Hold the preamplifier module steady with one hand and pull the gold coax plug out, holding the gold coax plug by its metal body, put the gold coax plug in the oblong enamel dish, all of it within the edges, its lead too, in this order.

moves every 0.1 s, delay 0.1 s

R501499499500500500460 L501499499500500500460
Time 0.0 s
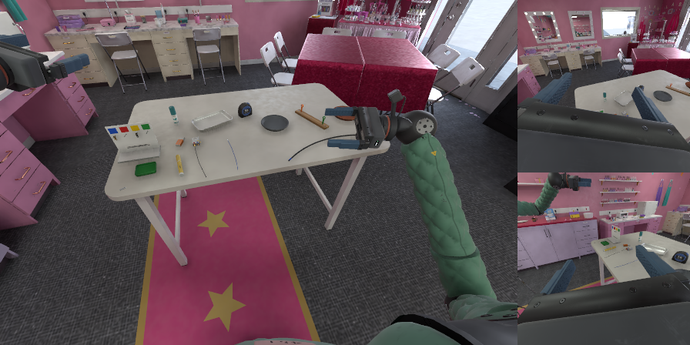C545 R545578370401507514513481597110e638657276 L391532374507507599596528491110e304569234

R496501503500500499460 L503503501499499500460
R487504509499500498460 L507510504498498499460
R477508517499500497460 L512519509497497498500
R468511524498499495460 L516527514496496497460
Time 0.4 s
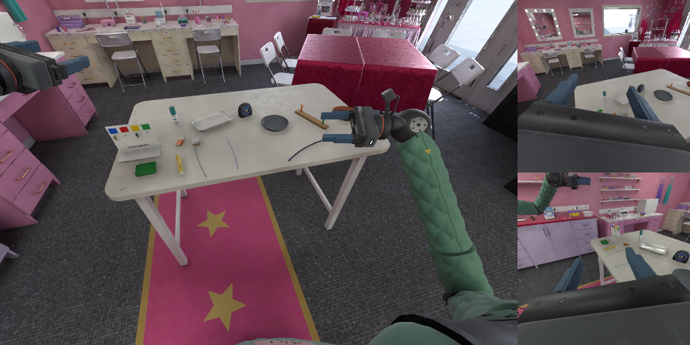C545 R541579373401509514512482598066e638656279 L392535375506509599596527492078e304571237

R462514528498499494460 L519533516495495497460
R460514529498500494463 L520536517495495496463
R459514528498500493500e479494540 L521537516495495496500
R458514529498500493500 L522538516494494496500
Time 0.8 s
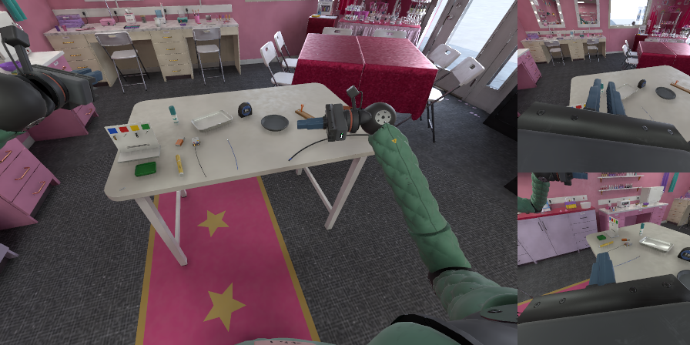C545 R526585384402517512510484598000e634653292 L400549382500516599598521497013e309583250

R458515530498500493500 L522538517494494496500
R458515531498500493500 L522538517494494496500
R459514530498500493500 L522537517495495497500
R459513529498500493500 L522537517495495497500
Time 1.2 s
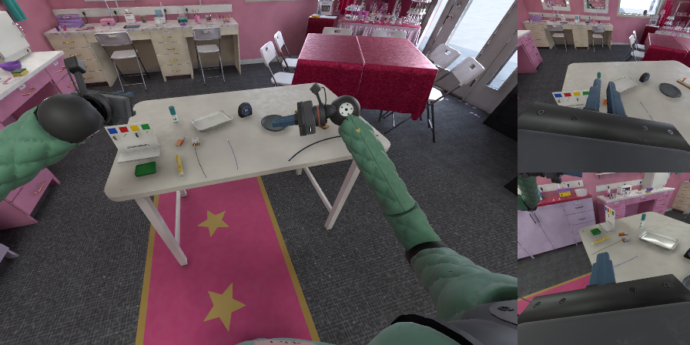C545 R506593399405529510507486599000e621650312 L409568390492525597599515504013e319600268

R459513529498500494500e465494536 L522537516494495496500e528533531
R459514529498500494500e463494534 L521537516494494496500
R459514529498500493500e462492534 L521537517494494496500
R459513530498500493500 L522536517495495496500
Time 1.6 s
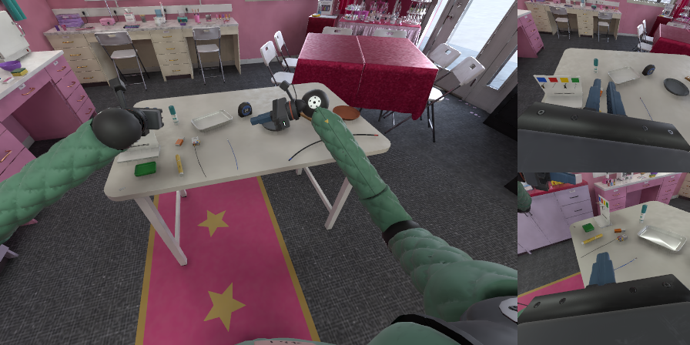C545 R488599411408537508505489599000e608646325 L418584398486534593599510511013e330612279

R459514530497500493500 L522537516495495496500
R459514529498500493500 L521537516494494497500
R458513530498500493500 L521537516493494496500
R459513530498500494500 L520534515493493495500
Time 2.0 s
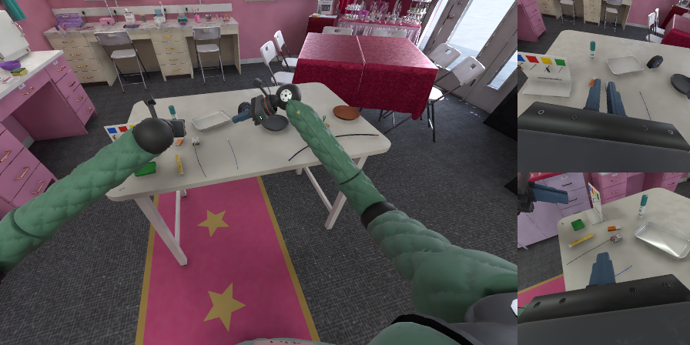C546 R473605422411546506503492600000e597642335 L426598404481541589598507517013e339619286

R459514529497500492500e456482527 L518535515493493495500
R460516528497500490500e455479527 L516535517494494496500
R459519526497500491500 L511537520495495497500
R461525522498500493500 L506537522496496498500
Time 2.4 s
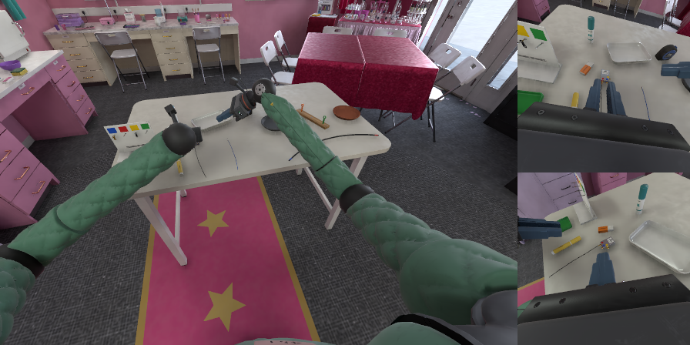C546 R456612435417556503502496600000e580634346 L433614411476551583597502526013e350627293

R464529514498500495500 L501534522497497498500e518514505
R470531507499500495500 L497529519497497498500
R479527501499500495500 L496521514497497498500
R486520499499500496500 L497514510498498498500
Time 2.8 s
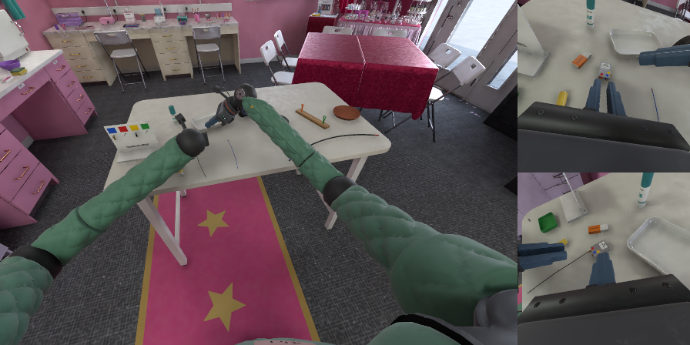C546 R441626440422563501500500600000e565630351 L432629420474556579595501531013e358633295

R493511499 L499507506499499499500
hold
L501498499
hold
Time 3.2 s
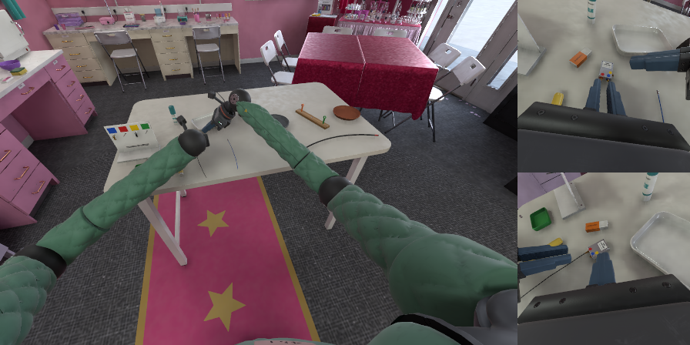C546 R439629440423564500501500600000e564630351 L432631422474557578595500532013e359634296

hold
R501498500
hold
R502496499 L502497499
hold
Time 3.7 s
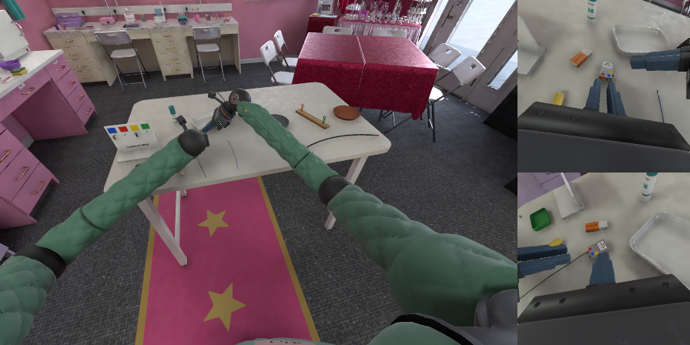C546 R439629440423564500501500600000e564630351 L432631422474557578595500532013e359633296

L502497499
hold
hold
R492502498 L498504503
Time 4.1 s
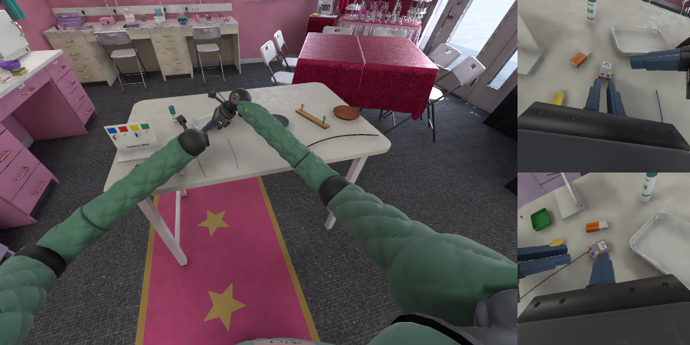C546 R439629440423564501501500600000e564630351 L432631422474557578595500532013e359633296

R484505496e480501500 L496511506
R478507495500501500500e477502499 L495514508499501500500
R478508496e478501499 L496513508
R482507496e481500500 L497510508500501500500
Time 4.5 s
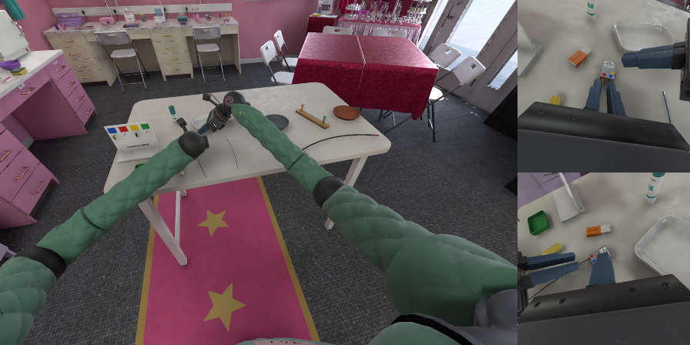C546 R432632439423564501502500600000e559631351 L430635425474558577595500531013e359634295

R488506497 L498507506
R492505498 L499504505
R495505499 L499503505
R498504499
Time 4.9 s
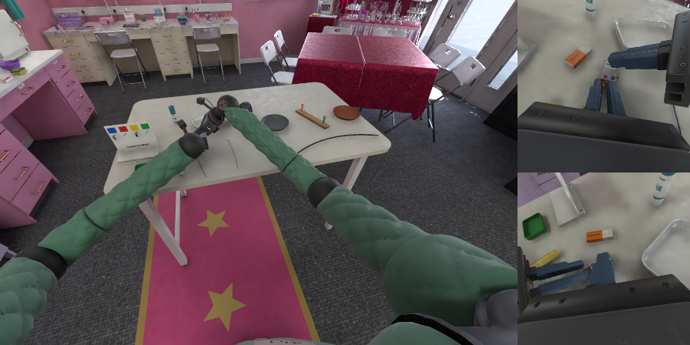C546 R426635438423564501502500600000e554631350 L429639428475558578595500531013e359634295

hold
L501498499
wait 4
R502498498
hold
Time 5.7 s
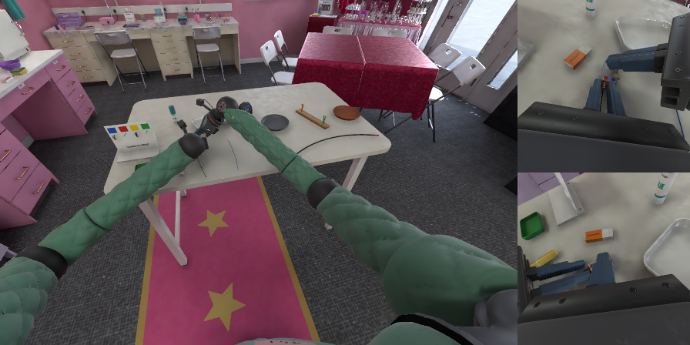C546 R426636438423564501502500600000e554632350 L429639429475558578595500531013e359634295

hold
hold
R500499499
R500502499
R501505499
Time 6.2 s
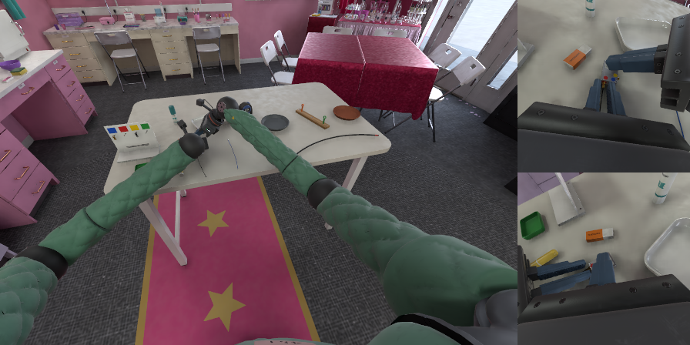C546 R426636438423564501502500600000e555632350 L429639429475558578595500531013e359634295

R502506499
R502507500
hold
hold
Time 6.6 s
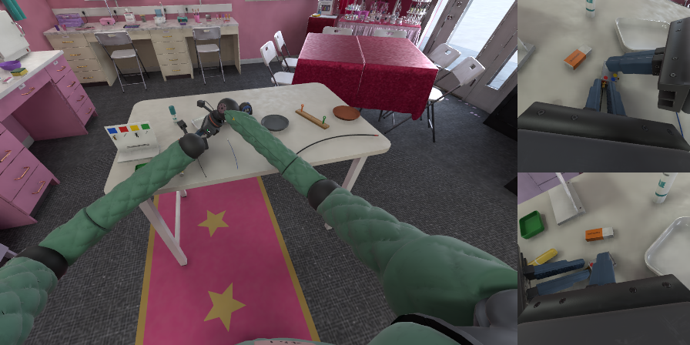C545 R426637439423563501502500600000e554633350 L429639429475557578595500531013e359635296

hold
hold
R500507498 L500499501
R500509498 L500499503500500499487
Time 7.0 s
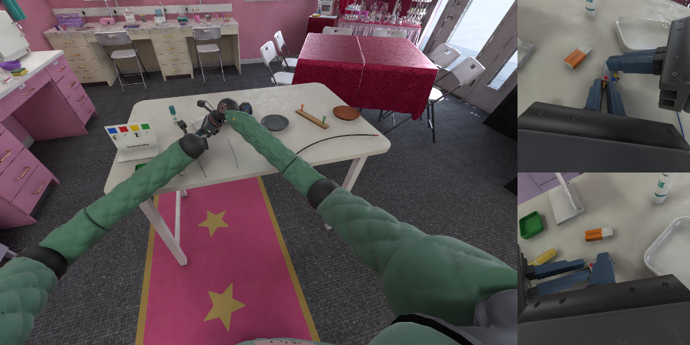C545 R426637439423563501502500600000e554633350 L429640429475558578595500531013e359635296

R501510499 L500499502
R501511499
R501511499
hold
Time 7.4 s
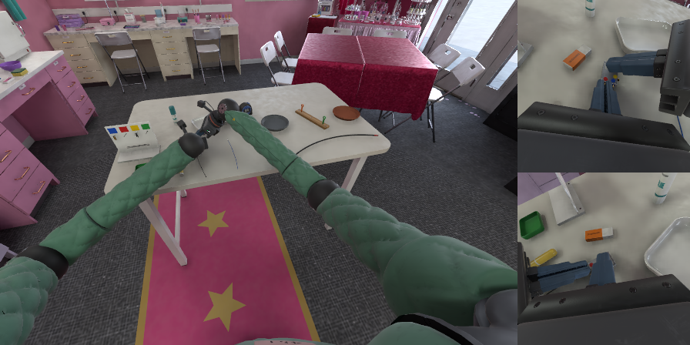C545 R426637439422563501502500600000e554633350 L428640430475558578595499531002e359635296

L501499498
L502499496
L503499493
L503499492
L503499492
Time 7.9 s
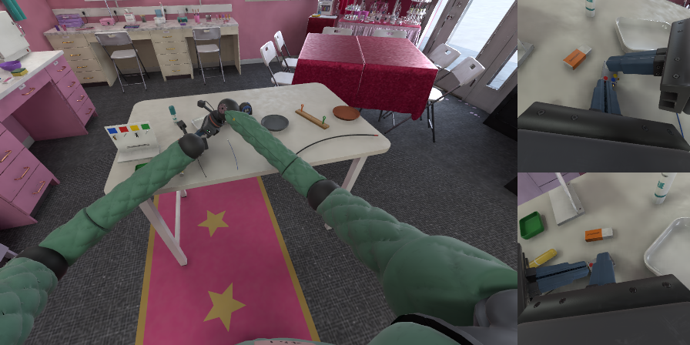C545 R426637439422563501502500600000e554633350 L429640429475558578595499531002e359635295

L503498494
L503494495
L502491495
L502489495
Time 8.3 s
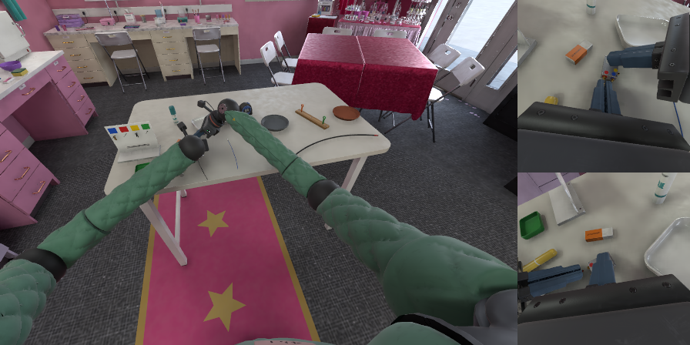C545 R426637439422563501502500600000e554633350 L430639426475558578595499531002e358635295

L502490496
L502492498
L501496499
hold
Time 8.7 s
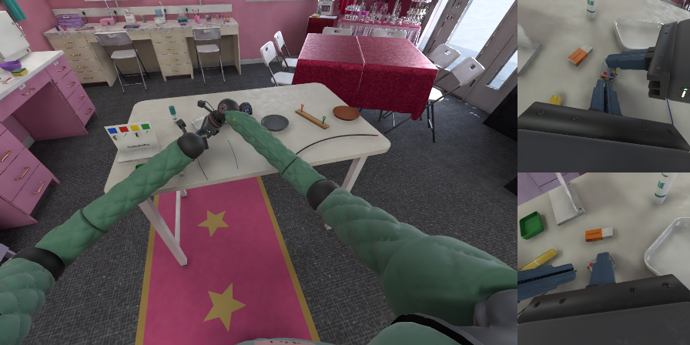C545 R426637439422563501502500600000e554633350 L430636425475558578595499531002e358634295

hold
hold
R501495499 L500489501
R503479499 L500478504
R512463499 L499464507e504490515
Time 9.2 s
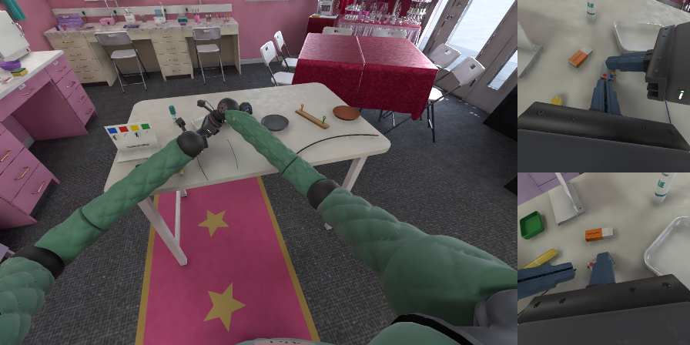C546 R426636439423564501502500600000e555632350 L430634425475558578595499531002e358634295

R525455497 L500454508
R538458495e522492505 L500448508
R544464494e526495502 L500446510
R548471491500500500500e531498499 L498448513
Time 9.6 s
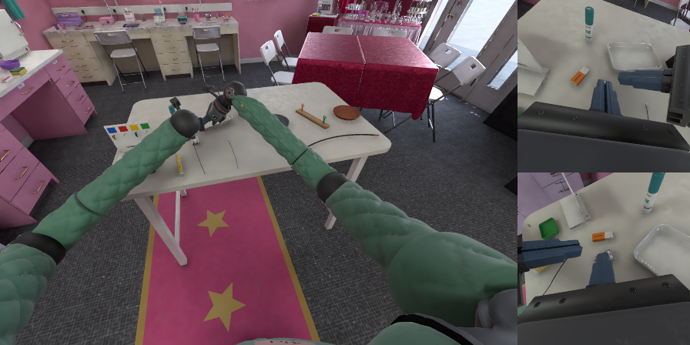C546 R440618437423564502502500600000e565628353 L429613429475558578595499531002e359625304

R548475486e534501495 L497450516
R547478480501500503500 L495454523
R546480475502500506500 L494459531
R546482472503500508500 L492469539500501501500
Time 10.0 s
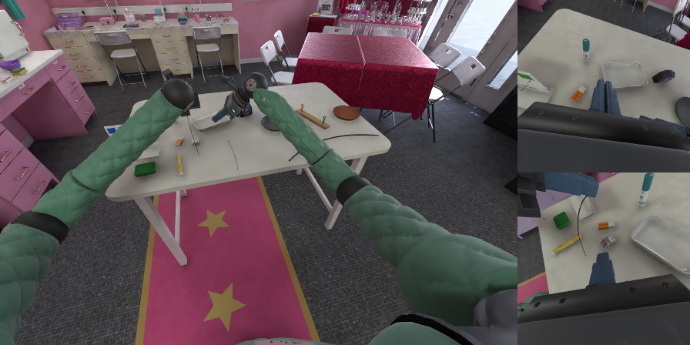C546 R456610431422562503503498600000e578629350 L427596437475558578595499531002e360618311

R544483470503500508500 L491479544
R543484469502500508500e536519474 L489489548e520487523
R544484468502500507530e535517473 L489495550
R544485468502500507500e534515472 L489500550
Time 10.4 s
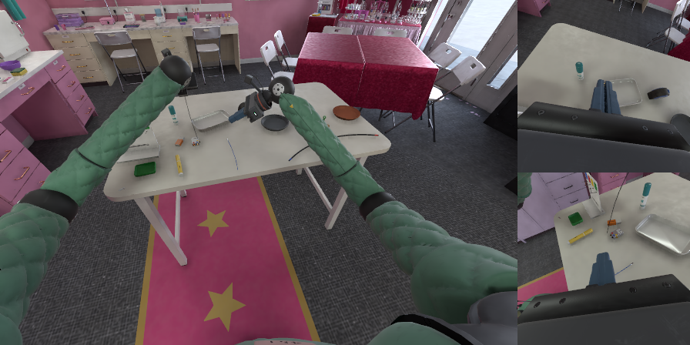C546 R474603419416553506504495600000e595636340 L423589456476558577595500530002e365609321

R543484469502500507540e534512472 L489500549
R542485469502500507540e533511471 L489502548500501500500
R542485468502500506540e533510470 L488501549
R539485471502500506540e529509472 L490500545
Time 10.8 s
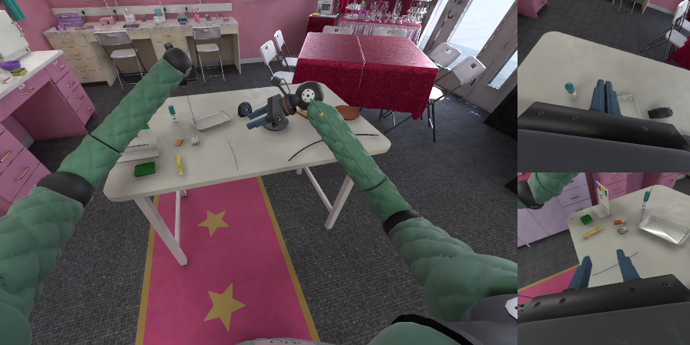C546 R494597404411545508505491599067e615642324 L418590480476559577596500529002e376601332

R535486474502500505540e525507474 L491500539
R525490481501500504524 L493500527
R516493487 L494500517
R506496494500500502500 L496500507
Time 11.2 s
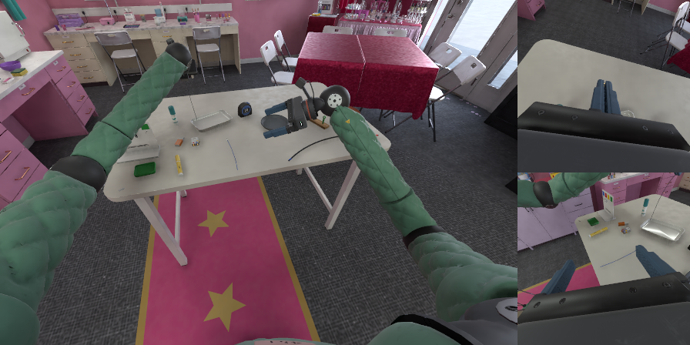C546 R505593397409540510506490599110e623644316 L415590492476559577596501529002e382596337

R501498497
L500500499
hold
hold
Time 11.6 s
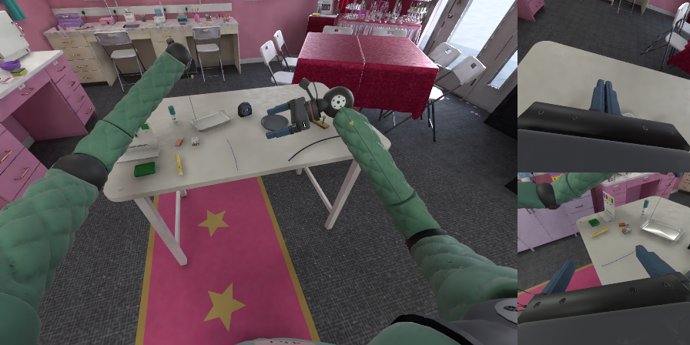C546 R506593396408538510506490599110e624645314 L415591494476558578596500529002e383595338

R500498499
hold
L497498497
L497498497
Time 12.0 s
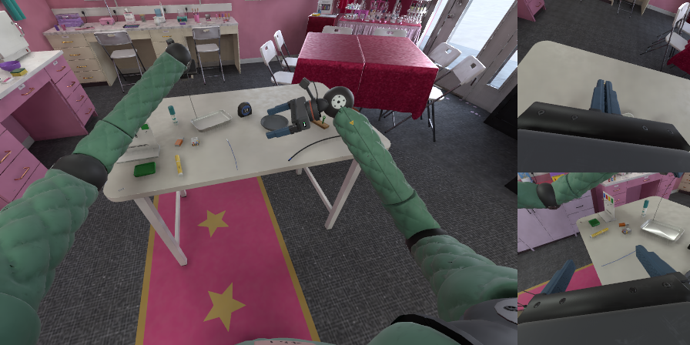C546 R506593396408538510506490599110e624644314 L414591493476558578596500529002e383595337

hold
hold
R499499499
hold
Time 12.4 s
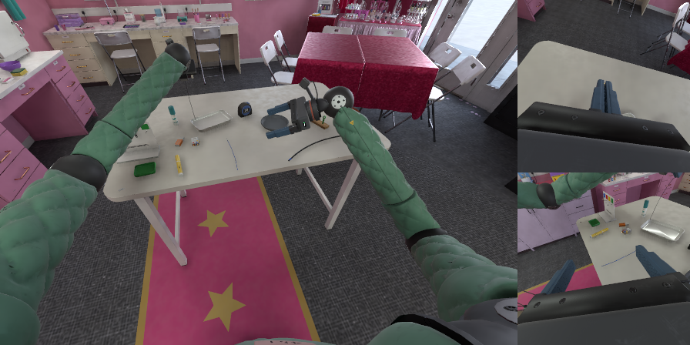C546 R506593396408538510506490599110e624644314 L414591493476558578596500529002e382595337

hold
hold
hold
hold
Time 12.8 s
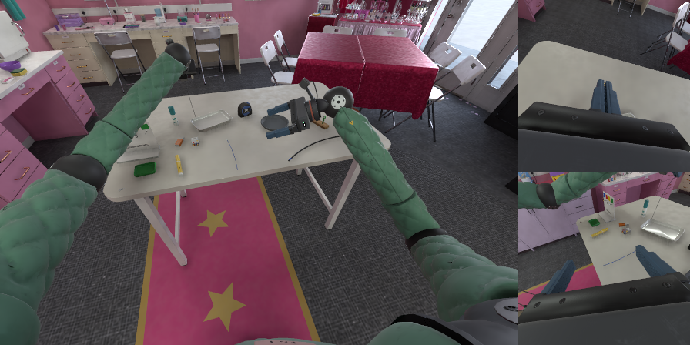C546 R506593396408538510506490599110e624645314 L414591493476558578596500529002e382595337

hold
hold
hold
hold
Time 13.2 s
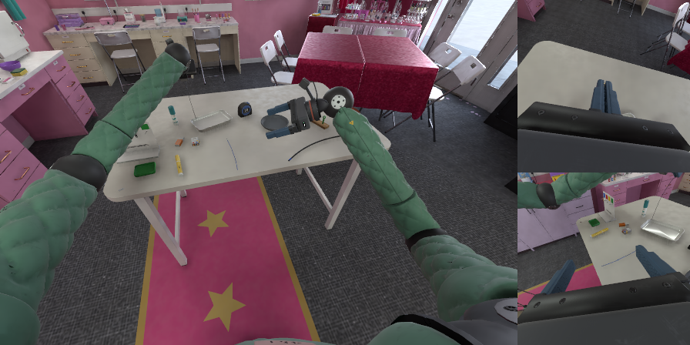C546 R506593396408538510506490599110e624645314 L414591493476558578596500529002e382595337

hold
L499500499
L499509499
L501520499
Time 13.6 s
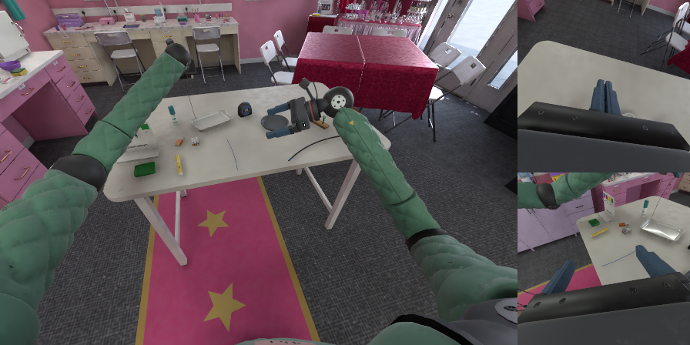C546 R506593396408538510506490599110e624645314 L414592493476558578596500529002e382596337

L508528500500501500500
L517528501499501499500
L529524500498501499500
L537517500497500499500
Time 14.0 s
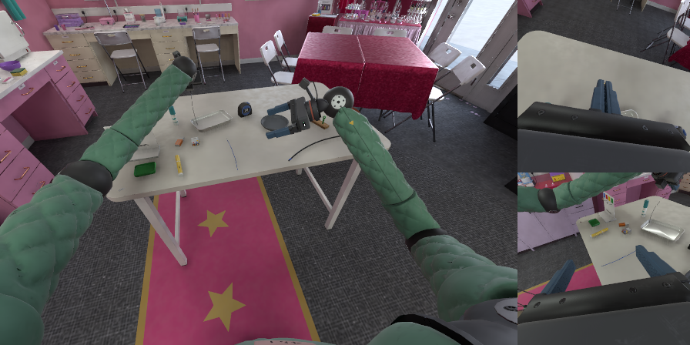C546 R506593396408538510506490599110e625644314 L421604494478560577596500528002e387601337

L541513500497500499500
L543512500497500499500
L542515500497500499500
L538518500497500499500
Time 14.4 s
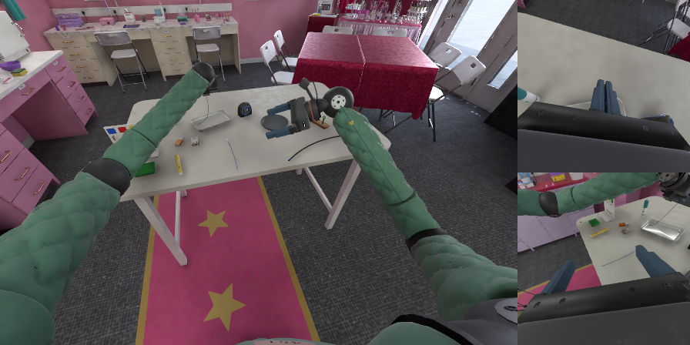C546 R506593396408538510506490599110e624644314 L438610494478563574596500528002e397602341

L529526500497500499500
L517532500497500499500
L510536499497500499500
L505535499497500499500
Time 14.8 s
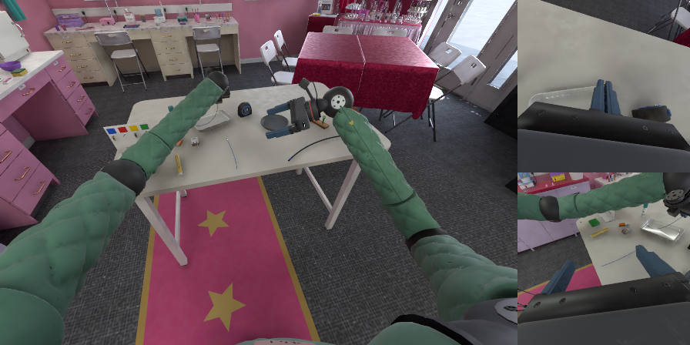C546 R506593396408538510506490599110e624644314 L447622495479567571596501528002e404604342

L502532499
L500527499
L500520498
L499513498
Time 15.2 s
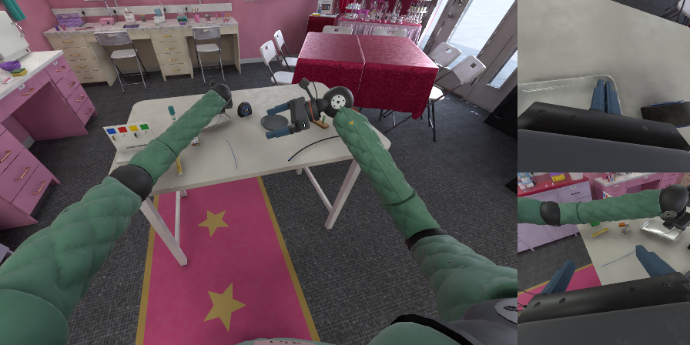C546 R506593396408538510506490599110e624644314 L448635495479568570596500528002e407608341

L499509499
L500507499
L500504499
hold
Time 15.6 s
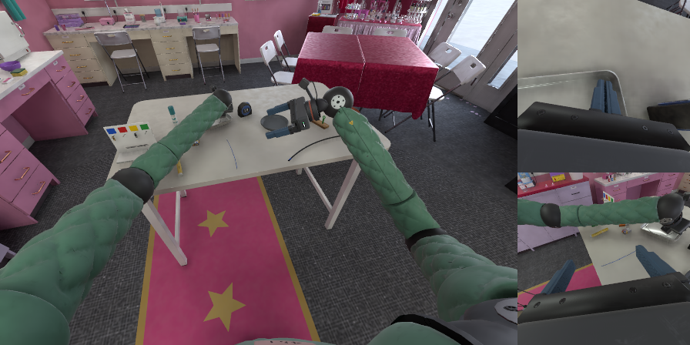C546 R506593396408538510506490599110e624644314 L448639495479568570596501528002e408610340

hold
L499498498
L499498498500500499510
hold
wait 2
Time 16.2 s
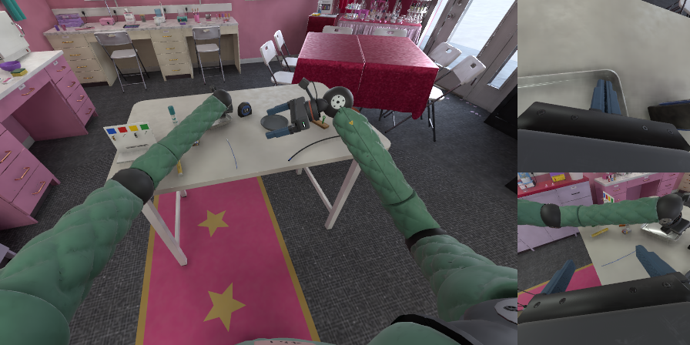C546 R506593396408538510506490599110e624644314 L448640495480568570596500528002e408610340

hold
hold
hold
hold
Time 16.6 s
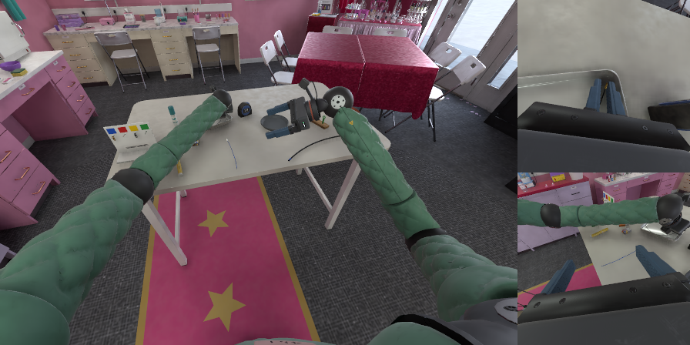C546 R506593396408538510506490599110e624644314 L448640495480568570596500528012e408610340

L500497498
L500488497
L500479495
L501471491
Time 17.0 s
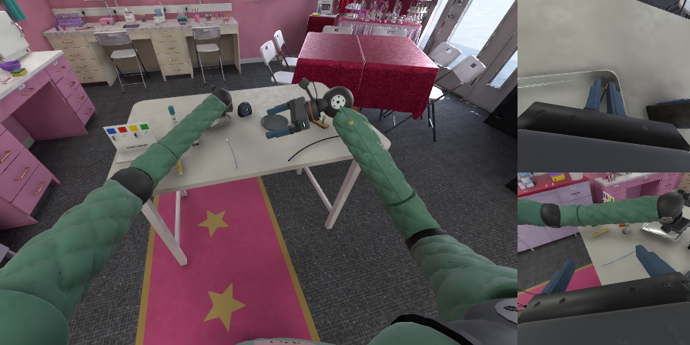C546 R506593396408538510506490599110e624644314 L448635494480568570596500528012e407609340

L503471487500500500528e500498501
L505471480502500501500
L508472474503500501540
L509470467503500501540
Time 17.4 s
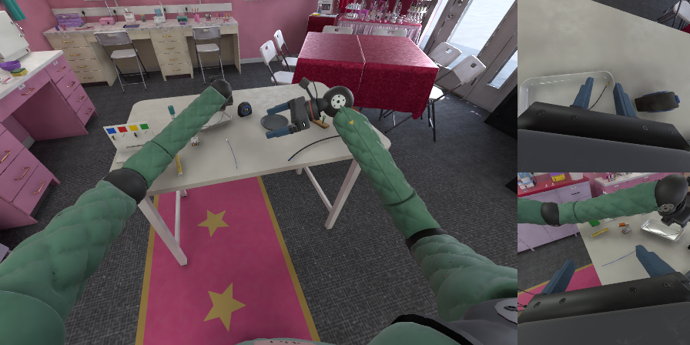C546 R506592396408538510506490599110e624644314 L451624487479567572596500528055e401611338

L510467462504500501540
L510469462504500501534
L509474466503500501500
L507480475
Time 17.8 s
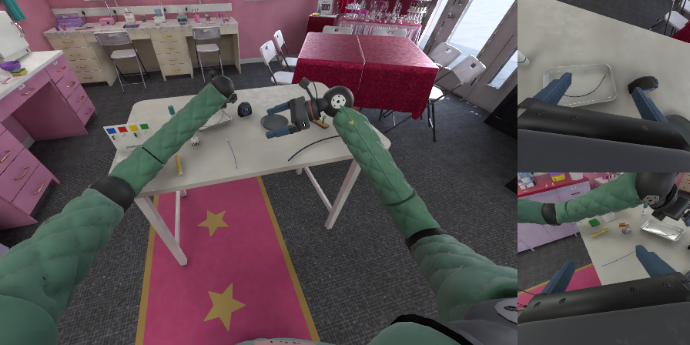C546 R506592396408538510506490599110e624644314 L454613474478563575596500528110e395613335

L504487484501500500500
L502492492
hold
hold
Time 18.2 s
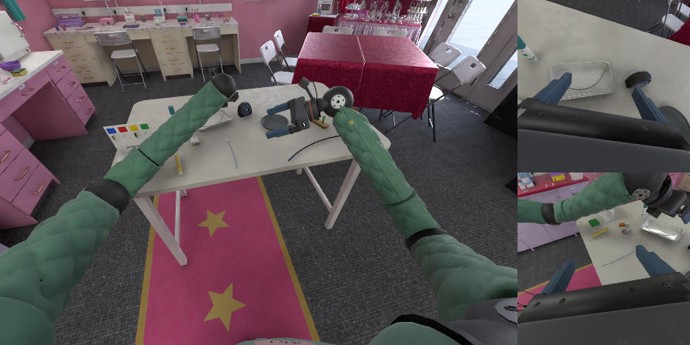C546 R506593396408538510506490599110e624644314 L456609468478562576596500528110e392614333

hold
hold
hold
L500498499
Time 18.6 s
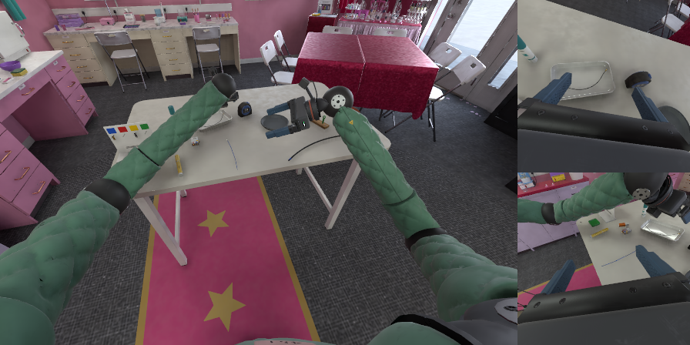C546 R506592396408538510506490599110e624644314 L456609468478562576596500528110e392614333

hold
L500498499
hold
hold
